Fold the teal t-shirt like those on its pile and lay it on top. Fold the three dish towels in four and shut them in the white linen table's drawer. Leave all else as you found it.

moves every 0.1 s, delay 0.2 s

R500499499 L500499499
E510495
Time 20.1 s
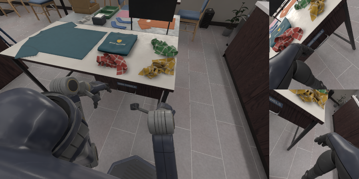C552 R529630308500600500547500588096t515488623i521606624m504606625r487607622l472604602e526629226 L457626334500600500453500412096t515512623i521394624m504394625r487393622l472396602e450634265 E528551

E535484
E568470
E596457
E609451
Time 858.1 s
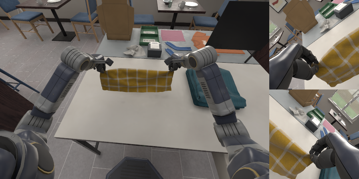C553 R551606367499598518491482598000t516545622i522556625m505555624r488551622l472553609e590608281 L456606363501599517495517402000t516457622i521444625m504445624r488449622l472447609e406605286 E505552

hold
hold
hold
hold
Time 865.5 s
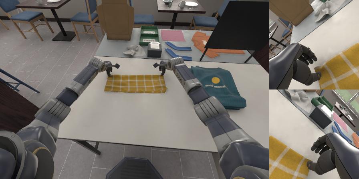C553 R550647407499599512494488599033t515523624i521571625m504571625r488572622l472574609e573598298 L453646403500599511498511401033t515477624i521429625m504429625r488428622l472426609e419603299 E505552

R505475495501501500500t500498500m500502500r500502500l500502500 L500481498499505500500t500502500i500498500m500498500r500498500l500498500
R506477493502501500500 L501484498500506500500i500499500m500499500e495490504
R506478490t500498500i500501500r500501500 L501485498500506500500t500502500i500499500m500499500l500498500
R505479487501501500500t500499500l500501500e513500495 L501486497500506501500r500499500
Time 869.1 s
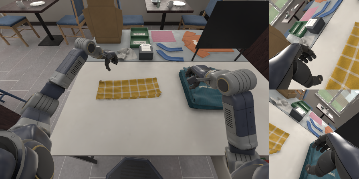C553 R568605344500597524499476597051t515514624i521580625m504580625r487581622l472583609e595618259 L464619389503600506451507413051t515486624i521420625m504420625r487419622l472417609e411594300 E505552

hold
hold
hold
hold
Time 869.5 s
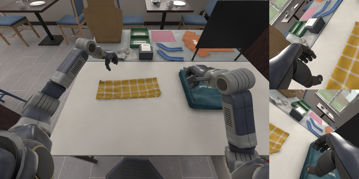C553 R568605344500597524499476597051t515514624i521580625m504580625r487581622l472583609e595617259 L464620390503600506451506413051t515486624i521420625m504420625r487419622l472417609e412594300 E505552

L503500496500503500500
L506501493500507500500t500501500i500499500l500499500
L510502489500511500500
L511503486499514501500m500499500r500499500
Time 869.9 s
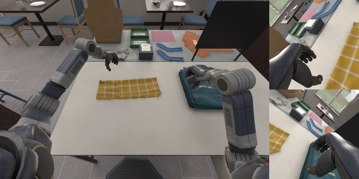C553 R568605344500597524499476597051t515514624i521580625m504580625r487581622l472583609e595618259 L465620389503600506448507415051t515486624i521420625m504420625r487419622l472417609e412594301 E505552

L513505486499516501500t500501500
L514507487499516501500r500499500l500499500
L514509488499515500500
L514509488499515500500t500501500i500499500m500499500r500499500
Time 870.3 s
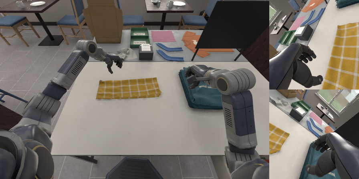C553 R568605344500597524499476597051t515514624i521580625m504580625r487581622l472583609e595618259 L470622384503600504431505428053t515487624i521419625m504419625r487419622l472416609e412595300 E505552

L514509489500516501500
L514510490500516501500
L515512491499515500500
L515514491499515500500e509498506
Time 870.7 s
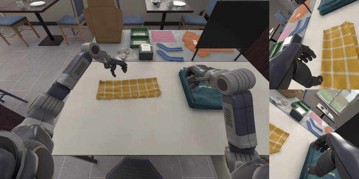C553 R568605344500597524499476597051t515514624i521580625m504580625r487581622l472583609e595618259 L476626379503600503416504447055t515488624i521418625m504418625r487418622l472415609e415597301 E505552

L515517492500515501500
L515519493500515501500
L516521493500515501500
L516522494500515501500
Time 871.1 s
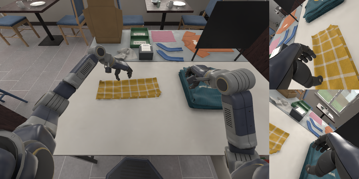C553 R568605344500597524499476597051t515514624i521580625m504580625r487581622l472583609e595618259 L483633376502600501405502468055t515488624i521418625m504418625r487418622l472415609e419597303 E505552

L513519495500512500500
L509513497500509500500
L504506498
hold
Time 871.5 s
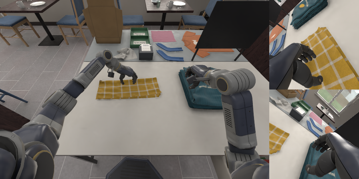C553 R568605344500597524499476597051t515514624i521580625m504580625r487581622l472583609e595618259 L489642374502600500401502487055t515488624i521418625m504418625r487418622l472415609e425598306 E505552

hold
hold
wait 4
L499503499
L499507500
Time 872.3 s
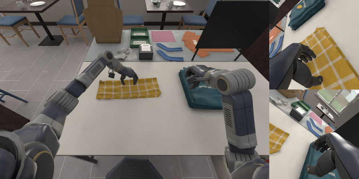C553 R568605344500597524499476597051t515514624i521580625m504580625r487581622l472583609e595618259 L490643374501600500401501490055t515488624i521418625m504418625r487418622l472415609e427597306 E505552

L500512499
L500515499
L500516499
L500515499
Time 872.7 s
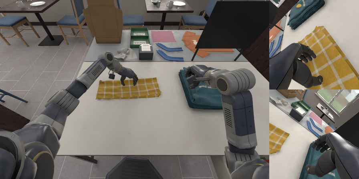C553 R568605344500597524499476597051t515514624i521580625m504580625r487581622l472583609e595618259 L490647374501600500401501489055t515488624i521418625m504418625r487418622l472415609e428599306 E505552

L500513499
L500509499
L500504499
hold
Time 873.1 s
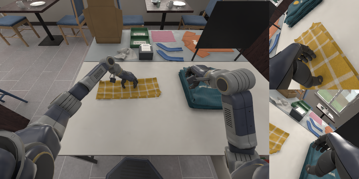C553 R568605344500597524499476597051t515514624i521580625m504580625r487581622l472583609e595618259 L490654374501600500401501489055t515488624i521418625m504418625r487418622l472415609e430601305 E505552

hold
hold
Lt500495500i500502500m500501500r500506500l500506500
Lt501488500i500506500m500503500
Lt501480498i500510499m500505499
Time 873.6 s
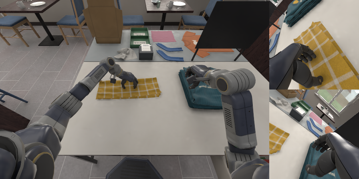C553 R568605345500597524499476597051t515514624i521580625m504580625r487581622l472583609e595618259 L490654374501600500401501489055t515489624i521418625m504418625r487418622l472415609e430601306 E505552

Lt501482497i500509499m500506499r500503500l500503500
Lt501485497i500509499m500507499r500505500l501505500
Lt500495499i500505500r500506500l501506500
Lt500501501i500503500m500504500r500506500l500506500
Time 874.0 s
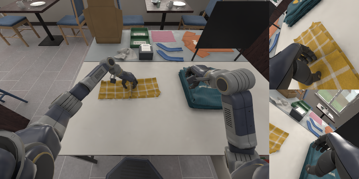C553 R568605345500597524499476597051t515514624i521580625m504580625r487581622l472583609e595618259 L490654374501600500401501490033t515473623i521427624m504423624r487424622l472422609e430601306 E505552

Lt500504502i500500501m500501501r500503500l500503500
Lt500508502i500497501m500499501r500499500l500499500
Lt499511502i500495501m500497501r500495500l500495500
Lt499511502i500494501r500494500l500494500
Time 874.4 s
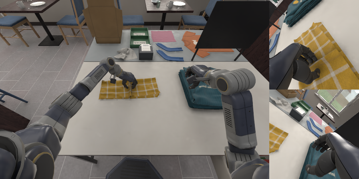C553 R568605344500597524499476597051t515514624i521580625m504580625r487581622l472583609e595618259 L490654374502600500401502490025t516469622i521431624m504428624r487430622l472429609e430601305 E505552

Lt499510501i500494500m500497500
Lt500509500i500495500m500498500
Lt500508500
hold
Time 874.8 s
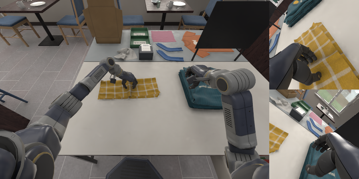C553 R568605344500597524499476597051t515514624i521580625m504580625r487581622l472583609e595618259 L490654374502600500401502490036t515477624i521427625m504425625r487425622l472423610e430601306 E505552

Lt501497500i500501500r500505500l500505500
Lt501487499i500506500m500503500
Lt502479496i500510499m500505499
Lt502478495i500510498m500506499
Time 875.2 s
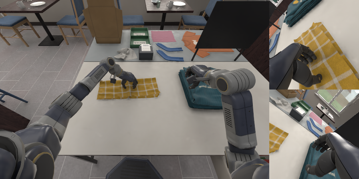C553 R568605345500597524499476597051t515514624i521580625m504580625r487581622l472583609e595618259 L490654374501600500401501490044t514483624i521424625m504424625r487424622l472423609e430601306 E505552

Lt502484496i500510498m500506499r500503500l500503500
Lt500494499i500505499r500504500l500504500
Lt500497500i500505500m500504500r500505500l500505500
Lt499501501i500502500r500505500l500505500
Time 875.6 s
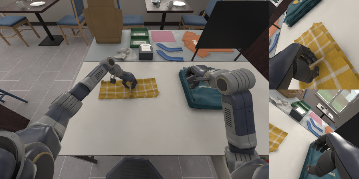C553 R568605344500597524499476597051t515514624i521580625m504580625r487581622l472583609e595618259 L490654374502600500401502490013t517460620i521435624m504430624r487430622l472428609e430601305 E505552

Lt500499500i500503500m500503500r500504500
Lt500500501r500503500l500503500
Lt500503502i500501501m500501501r500502500l500502500
Lt499505502i500500501r500502500l500502500
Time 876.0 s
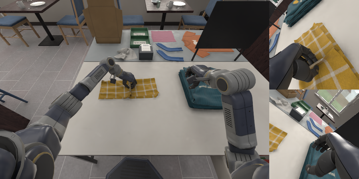C553 R568605344500597524499476597051t515514624i521580625m504580625r487581622l472583609e595618259 L490654374502600500401502490009t516459620i521437624m504434624r487436622l472434610e430601305 E505552

Lt499505502r500502500l500502500
Lm500501500r500503500l500503500
Lt500503501i500499500
Lt500503501
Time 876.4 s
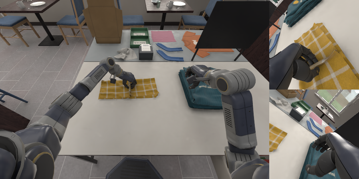C553 R568605344500597524499476597051t515514624i521580625m504580625r487581622l472583609e595618259 L490654374502600500401502490012t516464623i521438625m504435625r487439622l472437610e430601305 E505552

hold
Lt500504501m500500501
Li500498501r500499500l500499500
Lt499505502i500500501m500502501r500496500l500496500
Lt500499500m500501500r500499500l500499500
Lt500492498i500503499m500502499r500502500l500501500
Lt501491498i500504499m500503499r500504500l500504500
hold
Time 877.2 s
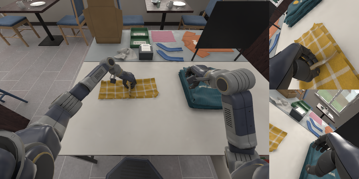C553 R568605345500597524499476597051t515514624i521580625m504580625r487581622l472583609e595618259 L490654374502600500401502490013t515466624i521438625m504437625r487438622l472436610e430601306 E505552

Lt501490496i500506498m500503499
Lt501487495i500508498m500504499r500501500
Lt501486495i499509497
hold
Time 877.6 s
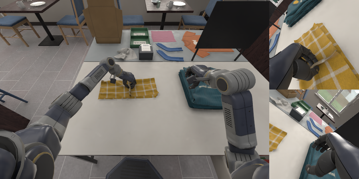C553 R568605344500597524499476597051t515514624i521580625m504580625r487581622l472583609e595618259 L490654374502600500401502490005t516459622i521439625m504439624r487442622l472440610e430601305 E505552

Li499509497m500502499r500501500l500501500
Lt502491496m500503499r500502500l500502500
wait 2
Li500510497
hold
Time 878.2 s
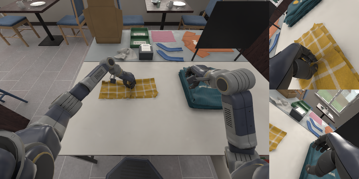C553 R568605344500597524499476597051t515514624i521580625m504580625r487581622l472583609e595618259 L490654374502600500401502490000t516453621i521441625m504443623r487444622l472442610e430601305 E505552

Lt501490496
Lt501490496l501501500
L499501498m501502500r500501500
L499497498i499510497
L499492498500500499500m500503499
L500484499t501489495i499511496l500501500
L500478499500500498500m500503499r500501500e494492504
L499476499
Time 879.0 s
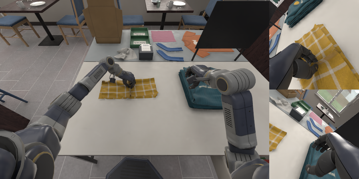C553 R568605344500597524499476597051t515514624i521580625m504580625r487581622l472583609e595618259 L490652374503600500401503489000t516454621i521441625m504443624r487445622l473443609e429601305 E505552

L498477499500500498500
L499477499500500498500
L498477499501500498500
L498477498501500497500
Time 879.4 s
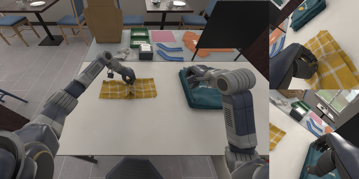C553 R568605344500597524499476597051t515514624i521580625m504580625r487581622l472583609e595618259 L490643374505600500401505489000t516454621i521441625m504444624r487446622l473444609e427598306 E505552

L498478497500500497500
L498477497500500498500
L497477497500500498500
L497477497500500497500
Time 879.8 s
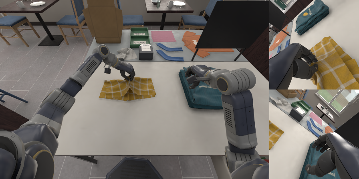C553 R568605344500597524499476597051t515514624i521580625m504580625r487581622l472583609e595618259 L490632373509600501401509489000t516454621i521441625m504444624r487446622l473444609e424596306 E505552

L497478496500500497500e493493501
L496478495500500498500
L496478496500500498500
L497478495500500497500
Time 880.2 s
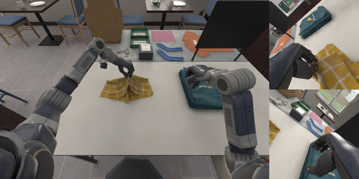C553 R568605344500597524499476597051t515514624i521580625m504580625r487581622l472583609e595618259 L488622372513599501401513489000t516454621i521441625m504444624r487446622l473444609e422594306 E505552

L496478495
L495478495500499498500
L495479494
L495480492500500499500
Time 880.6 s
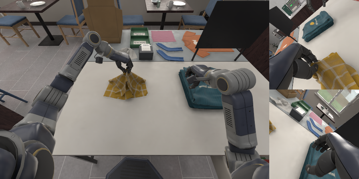C553 R568605344500597524499476597051t515514624i521580625m504580625r487581622l472583609e595618259 L487612371516599502402516489000t516454621i521441625m504443624r487446622l473444609e419592306 E505552

L495480491501500499500
L494480491501499498500e491494498
L493480490
L492480489500500499500
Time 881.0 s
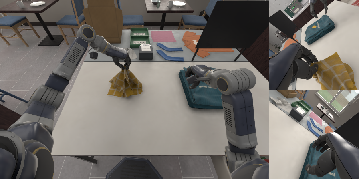C553 R568605344500597524499476597051t515514624i521580625m504580625r487581622l472583609e595618259 L485604367518598503402518489000t516454621i521441625m504443624r487446622l473444609e417590306 E505552

L493481489500500499500
L494484491
L496488493499500499500
L498493495
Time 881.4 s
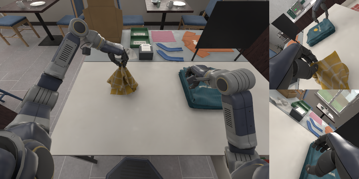C553 R568605344500597524499476597051t515514624i521580625m504580625r487581622l472583609e595618259 L482596363520598503403520488000t516454621i521441625m504443624r487446622l473444609e413588305 E505552

hold
hold
hold
hold
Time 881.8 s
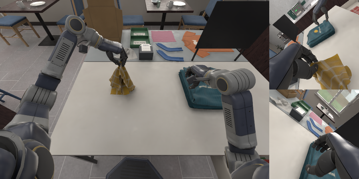C553 R568605344500597524499476597051t515514624i521580625m504580625r487581622l472583609e595618259 L481593362520598502403520488000t516454621i521441625m504443624r487446622l473444609e412588304 E505552

hold
hold
hold
hold
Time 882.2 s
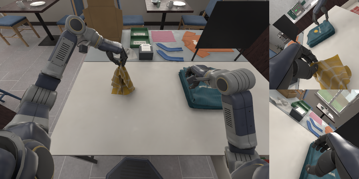C553 R568605344500597524499476597051t515514624i521580625m504580625r487581622l472583609e595618259 L481593362520598502403520488000t516454621i521441625m504443624r487446622l473444609e412588304 E505552

hold
hold
hold
hold
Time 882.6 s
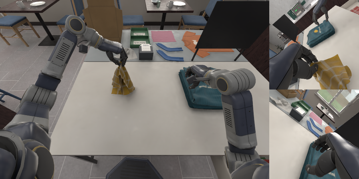C553 R568605344500597524499476597051t515514624i521580625m504580625r487581622l472583609e595618259 L481593362520598502403520488000t516454621i521441625m504443624r487446622l473444609e412588304 E505552

hold
hold
L492499497501500500500
L484499495501501500500
L477500493500502500500
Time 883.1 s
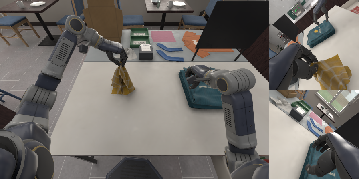C553 R568605344500597524499476597051t515514624i521580625m504580625r487581622l472583609e595618259 L481593362520598502403520488000t516454621i521441625m504443624r487446622l473444609e412588304 E505552

L472501492500502501500
L473501492500503501500
L476501493499503501500e490498494
L480502495499502501500e491497495
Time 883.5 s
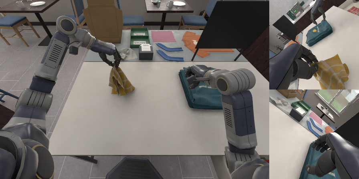C553 R568605344500597524499476597051t515514624i521580625m504580625r487581622l472583609e595618259 L472594360520598503403520490000t516454621i521441625m504443624r487446622l473444609e408589301 E505552

L485503495500503501500
L490504496500503502500
L494505497500502502500
L498510499500502503500
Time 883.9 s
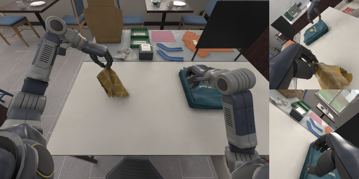C553 R568605344500597524499476597051t515514624i521580625m504580625r487581622l472583609e595618259 L463595357519598501402519494000t516454621i521441625m504443624r487446622l473444609e404589298 E505552

L500517499500502505500
L501521499500501505500
L502521499500501505500
L505520499500500505500
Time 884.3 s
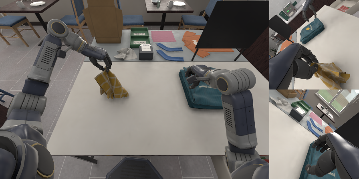C553 R568605344500597524499476597051t515514624i521580625m504580625r487581622l472583609e595618260 L461600357514599500401514497000t516454621i521441625m504443624r487446622l473444609e404590298 E505552

L508518499500500504500
L511517499500500504500
L514516499500500504500e504502502
L516516498501500504500
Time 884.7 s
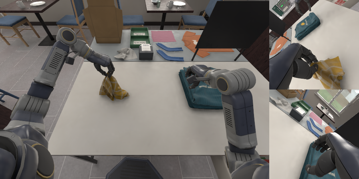C553 R568605344500597524499476597051t515514624i521580625m504580625r487581622l472583609e595618259 L463609357507600500400507498000t516454621i521441625m504443624r487446622l473444609e406593297 E505552

L517515498501500504500
L517515499500500504500
L517515499500500504500
L516515499500500504500
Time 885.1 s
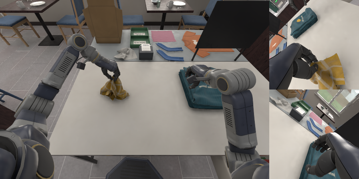C553 R568605344500597524499476597051t515514624i521580625m504580625r487581622l472583609e595617260 L469616357501600500400501498000t516454621i521441625m504443624r487446622l473444609e408594298 E505552

L515514499500500504500
L516514499500500504500
L516514499500500504500
L516514499500500504500
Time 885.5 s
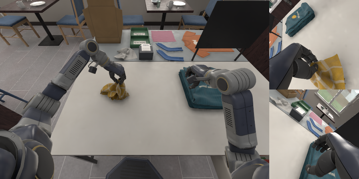C553 R568605344500597524499476597051t515514624i521580625m504580625r487581622l472583609e595617260 L476623357494600500400494498000t516454621i521441625m504443624r487446622l473444609e412595300 E505552

L516513499501500504500
L516513499501500504500
L517513499500500503500
L517513499500500503500e512497507
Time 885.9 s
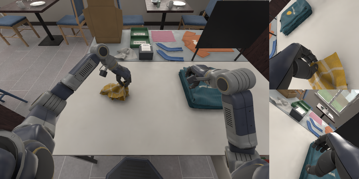C553 R568605344500597524499476597051t515514624i521580625m504580625r487581622l472583609e595617260 L482629357489599499401489498000t516454621i521441625m504443624r487446622l473444609e417596303 E505552

L517512499500500504500
L517512499500500504500
L517512499500500504500
L517512498500500504500
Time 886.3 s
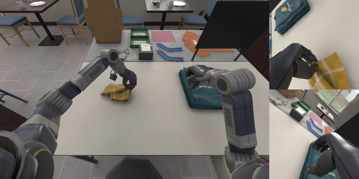C553 R568605344500597524499476597051t515514624i521580625m504580625r487581622l472583609e595618259 L490636357482598499402482498000t516454621i521441625m504443624r487446622l473444609e422596306 E505552

L518511499501500504500
L518511499501500504500
L518511499500500504500
L518511499500500504500
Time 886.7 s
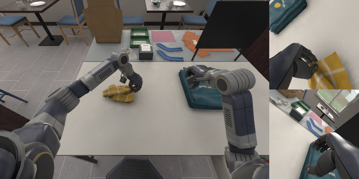C553 R568605344500597524499476597051t515514624i521580625m504580625r487581622l472583609e595618259 L497641357476597499403476498000t516454621i521441625m504443624r487446622l473444609e429595309 E505552

L519510499501500504500
L519509499501500504500
L519509498500500503500
L519508499500500503500
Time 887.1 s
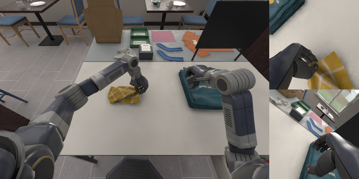C553 R568605344500597524499476597051t515514624i521580625m504580625r487581622l472583609e595618259 L506647357469595499405469498000t516454621i521441625m504443624r487446622l473444609e438594311 E505552

L519507499500500503500
L515505499500500502500
L510503499501500502500
L505501499
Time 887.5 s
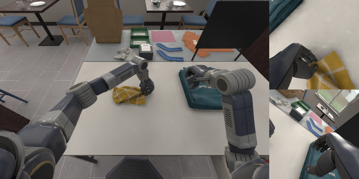C553 R568605344500597524499476597051t515514624i521580625m504580625r487581622l472583609e595618259 L515650357464593499407464498000t516454621i521441625m504443624r487446622l473444609e448593313 E505552

L501500499500500500500
L499499499e500497502
hold
hold
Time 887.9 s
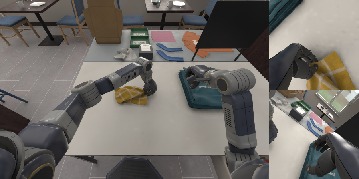C553 R568605344500597524499476597051t515514624i521580625m504580625r487581622l472583609e595618259 L518652357462593499407462498000t516454621i521441625m504443624r487446622l473444609e452592313 E505552

hold
R499499499500499500500 L500499499500500499500
R499499499500497500500 L500499499500500498500
R499500499499496500500 L499499499500500496500t501494497i500509497m500502499r500499500l500499500
